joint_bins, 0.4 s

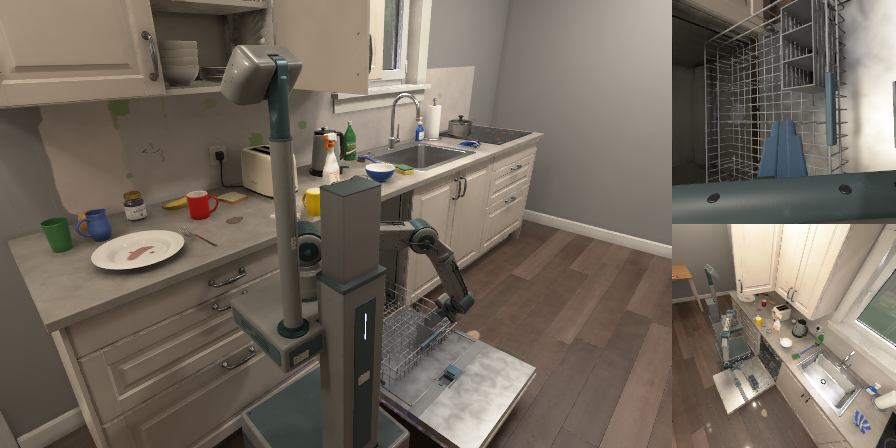R joints 118 87 0 66 67 49 -83, -77 -586 501, 60 -36 -71, -79 -11 -61, 0. Torso joints 424. Base. Camera -805 620 1508, 69 -60 -40, -66 -75 -1

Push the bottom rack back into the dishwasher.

128 128 128 128 128 128 128 0 96 128 128 128
